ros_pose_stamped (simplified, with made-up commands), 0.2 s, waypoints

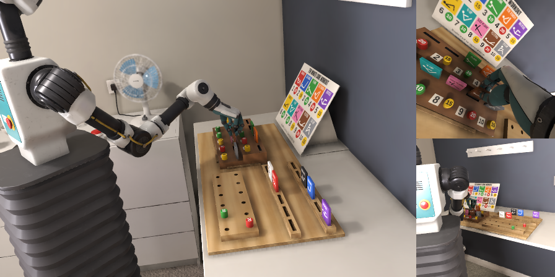R 609 -221 1010, 3 -2 -100, 77 -64 4, 3, tips 15 39 125, 24 56 126, 6 58 125, -10 43 56, -22 42 51. Base. Camera -342 -1178 1574, 60 70 -39, 72 -68 -12
pose: {position: {x: 0.6094, y: -0.2209, z: 1.0097}, orientation: {x: 0.905, y: 0.424, z: 0.007, w: 0.016}}
gripper: {position: 0.0032}
thumb: {thumb_x: 0.0150, thumb_y: 0.0387, thumb_z: 0.1247}
index: {index_x: 0.0245, index_y: 0.0563, index_z: 0.1258}
middle: {middle_x: 0.0061, middle_y: 0.0577, middle_z: 0.1252}
ring: {ring_x: -0.0102, ring_y: 0.0427, ring_z: 0.0562}
little: {little_x: -0.0219, little_y: 0.0418, little_z: 0.0510}
base: {forward: 0.0000, left: 0.0000, turn_left: 0.000}

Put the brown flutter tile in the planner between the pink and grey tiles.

pose: {position: {x: 0.6085, y: -0.2209, z: 1.0079}, orientation: {x: 0.914, y: 0.407, z: 0.003, w: 0.011}}
gripper: {position: 0.0000}
thumb: {thumb_x: 0.0180, thumb_y: 0.0517, thumb_z: 0.1207}
index: {index_x: 0.0227, index_y: 0.0489, index_z: 0.1231}
middle: {middle_x: 0.0057, middle_y: 0.0517, middle_z: 0.1225}
ring: {ring_x: -0.0106, ring_y: 0.0421, ring_z: 0.0559}
little: {little_x: -0.0215, little_y: 0.0418, little_z: 0.0509}
base: {forward: 0.0000, left: 0.0001, turn_left: 0.000}
